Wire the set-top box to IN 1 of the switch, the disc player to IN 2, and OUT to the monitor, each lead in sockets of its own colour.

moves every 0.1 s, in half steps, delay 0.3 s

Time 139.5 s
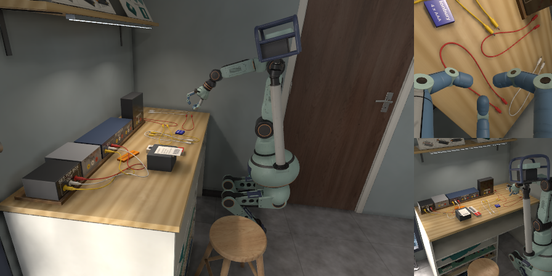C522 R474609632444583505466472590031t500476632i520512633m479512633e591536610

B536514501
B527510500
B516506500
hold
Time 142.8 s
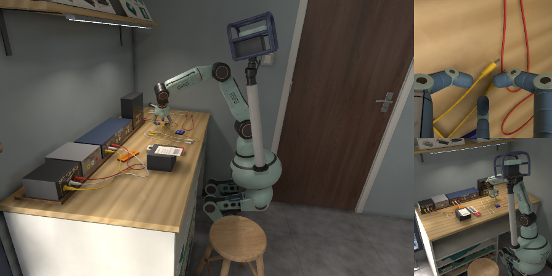C522 R437637620496590544583478552030t500477632i520511633m480512633e519549604

R501522506500502500500t500503500i496497500m505498500
R500514502t500503500i496497500m504497500
R500506500t500504500i495497500m504497500
Rt500504500m504497500
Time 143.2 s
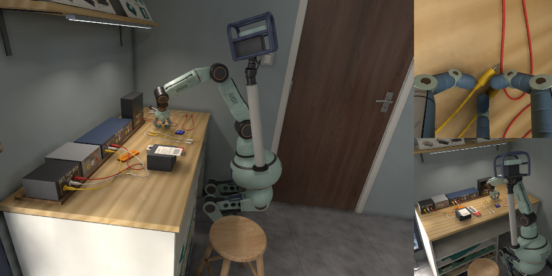C522 R437643623498589545584477549020t500481632i516509633m485509633e517550605

Rt500504500m505497500
Rt500504500i495498499m505497499
R500498500t500499500m505497499
R500486500i495497500m500499500
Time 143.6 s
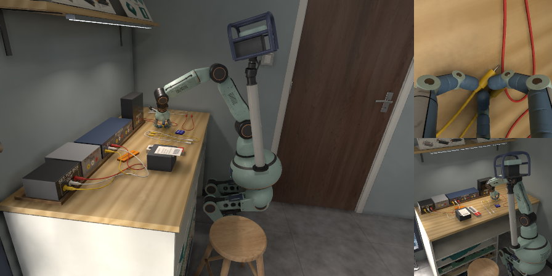C522 R437643623498589545584477549012t500486632i514508633m489507633e517550605

R498474498i496498500m500499499
R497466494i496498500
R495468490i496497500
R495474488i496497500
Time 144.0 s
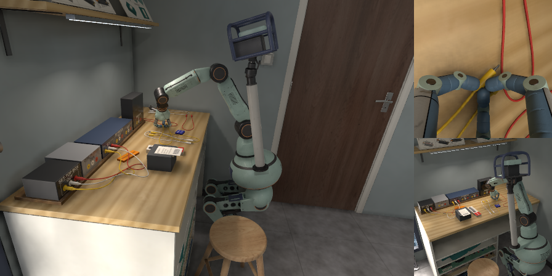C522 R437641623498589545584477549007t500486633i510505633m492505633e518550605

R497484492t500503499i497498498m504498498
Rt500508495i491495492m511494492
Rt500505500i498500500m505498500
Rt500504502
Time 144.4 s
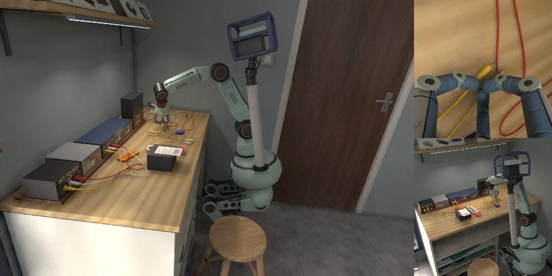C522 R436635621498589545584477549004t500485633i506503633m491505633e518549604

R500502500502500500500t500494502i508507501m493505501
R500504504504498500500t500493500i509507499m491505499
R501508506504496500500
R501520508
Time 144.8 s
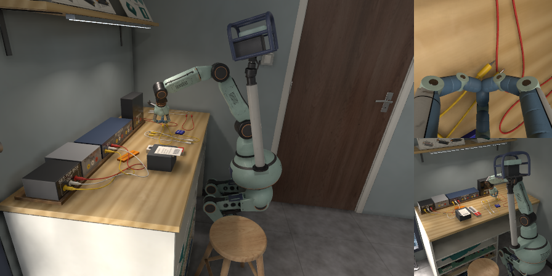C522 R436634621498589545584477549000t500490633i506503634m493504634e518549604

R499532506t500499500i502501500
R500534504502498500500
R502530504504496502500
R502520502504498502500
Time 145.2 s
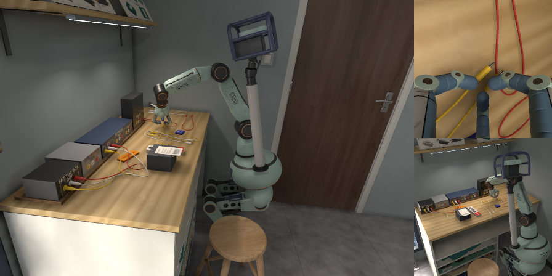C522 R436637622497588547583476550018t500483633i515509633m485508633e517550604

R500512500
R500508500
hold
hold
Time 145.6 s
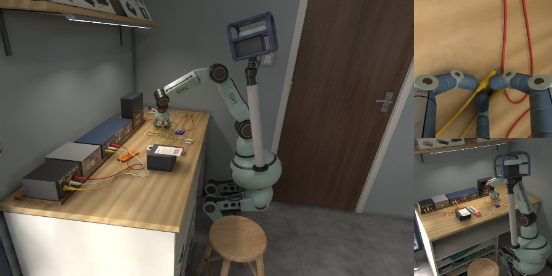C522 R436643623496587549583476551019t500483633i515509633m485509632e516550604

Rt500505500i496497500m503497500
hold
Rt500505500i496498500
Rt500504500i496498500m503497500
Rt500504500i496498500m503497500
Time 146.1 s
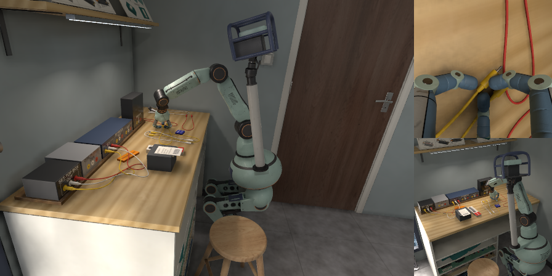C522 R436643623496587549583476550015t500485633i514508633m486509632e516550604

Rt500504500i496498501m504497500
Rt500499500m504497500
Ri497498501m500499499
Rt500499499i497498501m499499499
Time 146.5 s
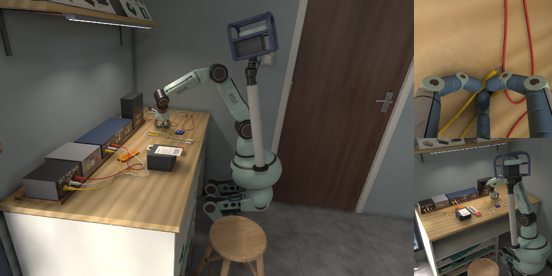C522 R436643623496587549583476551007t500490633i510506632m489507633e516550604

Rt500503498i499499499m504497497
Rt500508495i493496495m511493492
Rt500513491i488493490m517490486
Rt500514490i487493490m517488484
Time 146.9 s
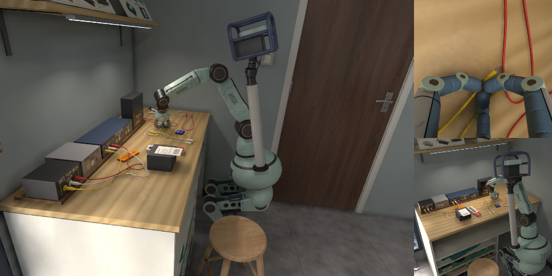C522 R436643623496587549583476550005t500489633i508504631m490507633e516550604

Rm516488485
hold
hold
R498498502m516488485
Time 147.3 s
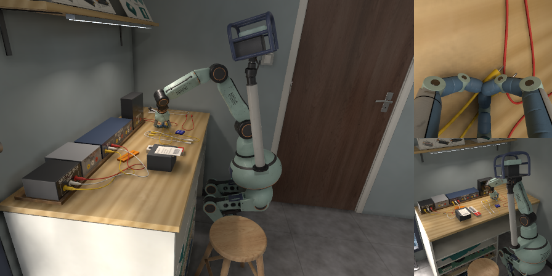C522 R436643623496587549583476550000t500492632i505503628m493507632e516550604

R498488502i488493491
R500476500
R500468496t500509493i492495495m512490489
R499468492t500509494m512490490
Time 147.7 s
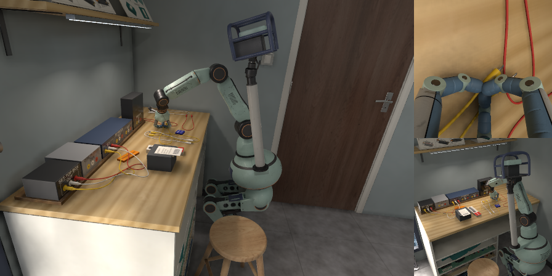C522 R436643623496587549583476550000t500492632i505503628m493507632e517550604

R497470488
R499478488t500510493
R501490494
Rm512490489
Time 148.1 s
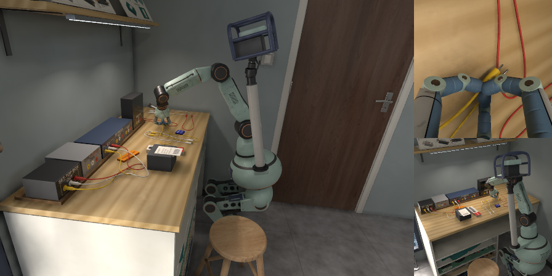C522 R436635621496587549583476551000t500491633i505503629m493507633e519549604

hold
hold
hold
hold
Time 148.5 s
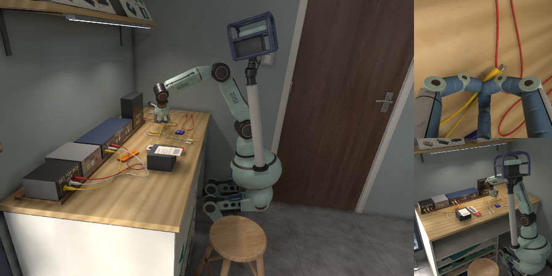C522 R436634621496587549583476551000t500491633i505503629m493507633e519549604

hold
hold
hold
hold
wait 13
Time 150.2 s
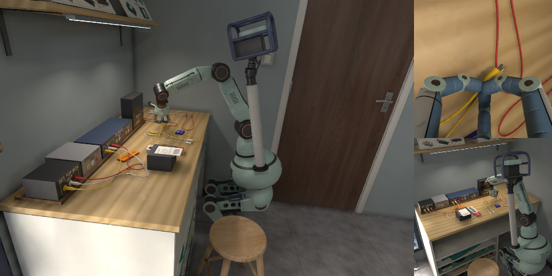C522 R436634621496587549583476551000t500491633i506503630m493507633e519549604

hold
hold
hold
hold
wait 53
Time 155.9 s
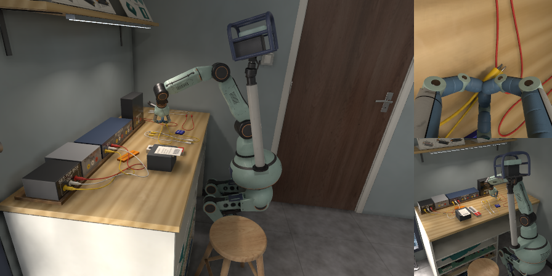C522 R436634621496587549583476551000t500491633i506503630m493507633e519549604

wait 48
R499486484500494500500
R501472466500486500500
R505456448502478500500
R506446436502472500500
R505438426502468500500
R503436422500466500500t500511492i490494492m513490487
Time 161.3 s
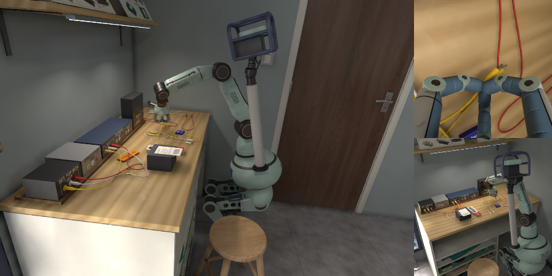C522 R436628614491587549578476558000t500491633i506503630m493507633e522547603

R503438420500466498500
R499444420502466500500t500512491i489494491m515489486
R488456415502464500500t500513490i487493489m516488484
R476468409500464500500t500514489m517487483
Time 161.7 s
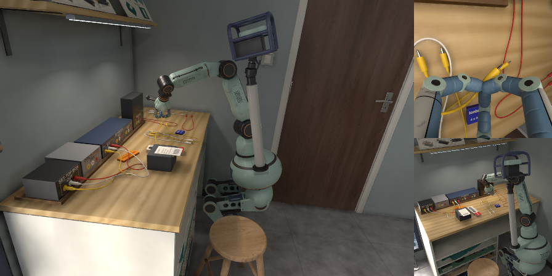C522 R437615597479586546561475576000t500491633i506503630m493507633e529544601

R466484409500466500500i487492489
R460494408500466502500
R456504410500464502500
R455512418500462502500
